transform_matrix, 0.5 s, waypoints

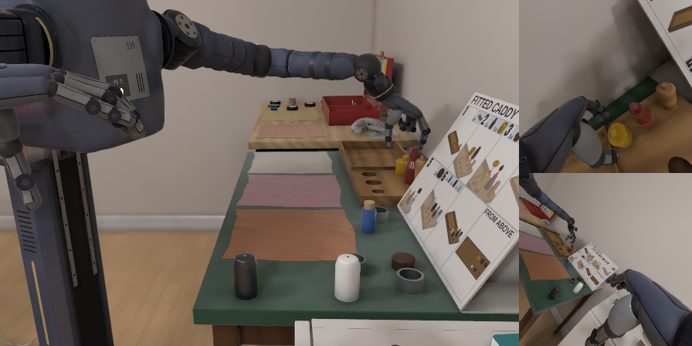R 359 -341 1032, 29 41 -87, 50 71 50, 96, tips 15 -12 123, 21 106 124, 4 106 125, -13 107 122, -28 104 102. L 546 553 861, 0 0 -100, -93 -37 0, 58, tips 14 -10 124, 24 -83 125, 6 -83 126, -10 -40 66, -21 -39 60. Base. Camera 715 -664 1150, -42 86 -29, 90 43 -3
right matrix: -0.821 0.495 0.285 0.359 0.572 0.712 0.408 -0.341 -0.001 0.498 -0.867 1.032; gripper: 0.096; thumb: 0.015 -0.012 0.123; index: 0.021 0.106 0.124; middle: 0.004 0.106 0.125; ring: -0.013 0.107 0.122; little: -0.028 0.104 0.102
left matrix: 0.373 -0.928 0.000 0.546 -0.928 -0.373 0.002 0.553 -0.002 0.000 -1.000 0.861; gripper: 0.058; thumb: 0.014 -0.010 0.124; index: 0.024 -0.083 0.125; middle: 0.006 -0.083 0.126; ring: -0.010 -0.040 0.066; little: -0.021 -0.039 0.060
base: 0.000 0.000 0.000

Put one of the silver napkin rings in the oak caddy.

right matrix: -0.821 0.495 0.286 0.359 0.572 0.712 0.408 -0.341 -0.001 0.498 -0.867 1.032
left matrix: 0.373 -0.928 0.000 0.495 -0.928 -0.373 0.002 0.502 -0.002 0.000 -1.000 0.871; gripper: 0.057; thumb: 0.014 -0.011 0.124; middle: 0.006 -0.083 0.125; ring: -0.010 -0.041 0.066
